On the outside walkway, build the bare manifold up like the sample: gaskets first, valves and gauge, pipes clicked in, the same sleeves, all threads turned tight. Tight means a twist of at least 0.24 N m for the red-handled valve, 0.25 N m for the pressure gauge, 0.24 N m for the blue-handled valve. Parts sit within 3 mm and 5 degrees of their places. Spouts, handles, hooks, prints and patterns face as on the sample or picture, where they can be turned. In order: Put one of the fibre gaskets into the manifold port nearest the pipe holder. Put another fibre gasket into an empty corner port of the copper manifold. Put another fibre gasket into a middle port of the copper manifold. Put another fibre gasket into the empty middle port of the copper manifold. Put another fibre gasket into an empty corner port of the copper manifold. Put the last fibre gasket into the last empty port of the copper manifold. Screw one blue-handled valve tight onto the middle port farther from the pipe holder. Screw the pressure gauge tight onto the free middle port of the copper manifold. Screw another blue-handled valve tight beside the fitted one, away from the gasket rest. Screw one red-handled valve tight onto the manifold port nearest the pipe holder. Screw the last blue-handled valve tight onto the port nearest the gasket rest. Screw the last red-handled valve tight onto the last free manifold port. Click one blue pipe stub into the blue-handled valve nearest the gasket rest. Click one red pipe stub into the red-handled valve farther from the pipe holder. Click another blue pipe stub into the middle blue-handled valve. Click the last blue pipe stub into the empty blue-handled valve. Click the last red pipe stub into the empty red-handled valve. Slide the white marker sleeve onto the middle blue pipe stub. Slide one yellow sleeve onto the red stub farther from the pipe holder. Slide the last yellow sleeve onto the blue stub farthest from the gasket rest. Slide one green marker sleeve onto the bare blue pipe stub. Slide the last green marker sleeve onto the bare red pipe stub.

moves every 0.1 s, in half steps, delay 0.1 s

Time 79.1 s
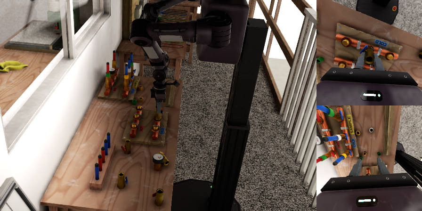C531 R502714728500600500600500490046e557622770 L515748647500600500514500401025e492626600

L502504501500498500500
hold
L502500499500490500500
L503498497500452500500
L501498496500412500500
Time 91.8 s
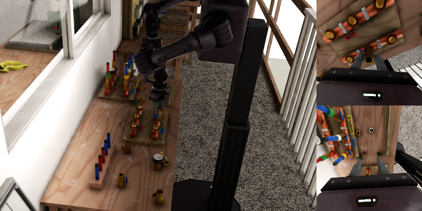C531 R502714729500600500600500490046e557622770 L515749648500600500553500585037e498650582

L501500498500384500500
L502500499499384502500
L502502499499384502500e515522490
L502502499500384500500e505508495
L500500500500384500500e498496501
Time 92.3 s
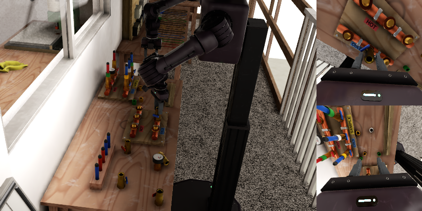C531 R502714729500600500600500490046e557622770 L515749647500600500448500586037e503659578

L501500498500384500500e500500500
L501500498500392500463e498498501
L502500499500432500500
hold
L502500499500496500500
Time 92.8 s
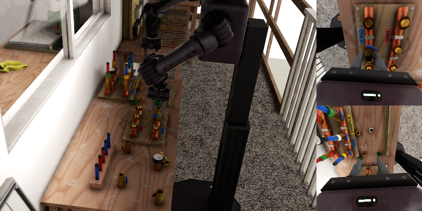C531 R502714729500600500600500490046e557622770 L515748647500600500402500518037e503659578

hold
hold
L501500498500508500500
L501500498500546500500
L501500498500586500500
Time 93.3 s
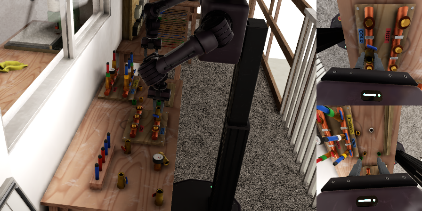C531 R502714729500600500600500490046e557622770 L515748647500600500403500524025e503659578

L501500498500604500500e477466515
L501500498500608500500
L500500500500608500500
L500500500500608500500
L500500500502608501500e482462522
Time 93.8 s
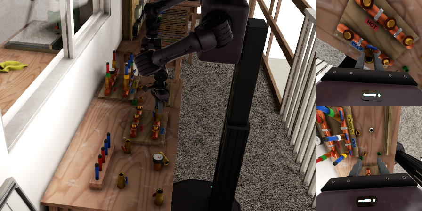C531 R502714729500600500600500490046e557622770 L515749647500600500465500594025e498651581

L500500500502608501500
L500500500500608500500
L500500500500606500500
L500500500500606500500
L499500502500608500500e487456532
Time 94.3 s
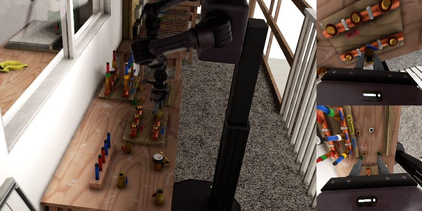C531 R502714728500600500600500490046e557622770 L515749647500600500561500579025e494641587

L499500502500608500500
L501500502500608500500
L501500502500608500500e497478520
L501500502500608500500e498492506
L501500502500608500500e499498502
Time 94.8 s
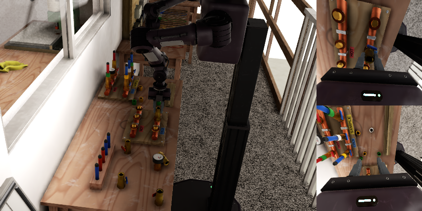C531 R502714729500600500600500490046e557622770 L515749647500600500599500489025e492632594

L502500501500608500500e501500504
L502500501500608500500e500500500
L502500501500604500500
L502500501500590500500
L502500501500572500500
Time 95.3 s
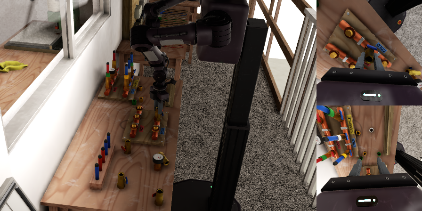C531 R502714729500600500600500490046e557622770 L514749647500600500546500411025e492631596

L504500501500548500500
L504500501500530500500
L502500501500518500500e501500504
hold
hold
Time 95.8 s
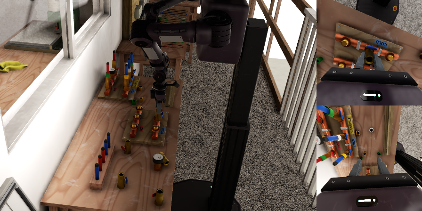C531 R502714729500600500600500490046e557622770 L515749647500600500515500401026e492627600

hold
L502500501500502500514
hold
hold
hold
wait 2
